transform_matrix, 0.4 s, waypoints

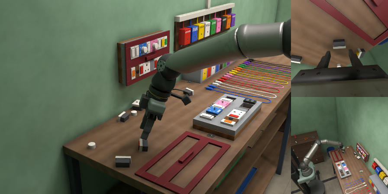R 713 216 67, 26 22 -94, -63 78 0, 54. Base. Camera 199 909 546, 55 -74 -39, -81 -59 -1
matrix: -0.733 -0.627 0.265 0.713 -0.589 0.779 0.216 0.216 -0.342 0.002 -0.940 0.067; gripper: 0.054
base: 0.000 0.000 0.000

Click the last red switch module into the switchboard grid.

matrix: -0.738 -0.620 0.267 0.721 -0.582 0.785 0.213 0.223 -0.342 0.002 -0.940 0.017; gripper: 0.056
